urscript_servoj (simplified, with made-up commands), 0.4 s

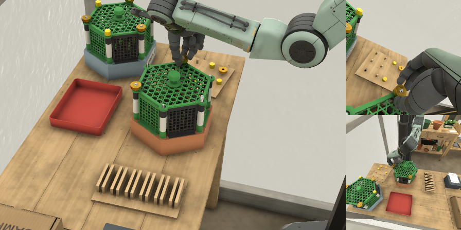R joints 56 27 71 -38 -104 95, 281 -528 186, -2 0 -100, -93 -36 2, 24, tips 19 34 148, 31 78 150, 8 76 150, -13 51 67. Torso joints 834. Camera 1018 432 1038, -44 -60 -67, -82 57 3
servoj([0.9791, 0.4686, 1.2424, -0.6663, -1.8231, 1.6637])
rq_move(203)
set_thumb([0.019, 0.034, 0.148])
set_index([0.031, 0.078, 0.150])
set_middle([0.008, 0.076, 0.150])
set_ring([-0.013, 0.051, 0.067])
set_torso([0.834])

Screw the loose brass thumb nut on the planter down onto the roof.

servoj([1.0335, 0.4128, 1.4322, -0.6855, -1.8259, 1.4485])
rq_move(175)
set_thumb([0.019, 0.028, 0.149])
set_index([0.031, 0.084, 0.150])
set_middle([0.008, 0.084, 0.150])
set_ring([-0.013, 0.050, 0.072])
